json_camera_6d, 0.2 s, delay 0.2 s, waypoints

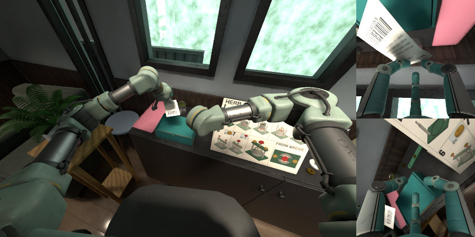R 125 11 597, 22 2 97, -20 98 3, 39, tips 0 -28 146, 24 14 146, -24 14 147. L -48 -114 685, 30 17 94, -95 19 27, 26, tips 0 21 147, 18 -11 147, -18 -10 146. Base. Head 6 43. Camera 607, 0 -73 -69
{"right": {"position": [0.125, 0.011, 0.597], "rotation": [0.953, 0.205, -0.223, -0.203, 0.979, 0.030], "gripper": 0.039, "thumb": [0.000, -0.028, 0.146], "index": [0.024, 0.014, 0.146], "middle": [-0.024, 0.014, 0.147]}, "left": {"position": [-0.048, -0.114, 0.685], "rotation": [0.133, 0.967, -0.217, -0.945, 0.190, 0.266], "gripper": 0.026, "thumb": [0.000, 0.021, 0.147], "index": [0.018, -0.011, 0.147], "middle": [-0.018, -0.010, 0.146]}, "base": [0.000, 0.000, 0.000], "head": [0.104, 0.751]}

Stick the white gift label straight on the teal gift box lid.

{"right": {"position": [0.125, 0.011, 0.597], "rotation": [0.953, 0.208, -0.221, -0.204, 0.978, 0.041], "gripper": 0.039, "thumb": [0.000, -0.028, 0.146], "index": [0.024, 0.014, 0.146], "middle": [-0.024, 0.014, 0.146]}, "left": {"position": [-0.048, -0.114, 0.685], "rotation": [0.130, 0.967, -0.218, -0.946, 0.187, 0.264], "gripper": 0.027, "thumb": [0.000, 0.021, 0.147], "index": [0.018, -0.011, 0.147], "middle": [-0.018, -0.010, 0.146]}, "base": [0.000, 0.000, 0.000], "head": [0.104, 0.751]}
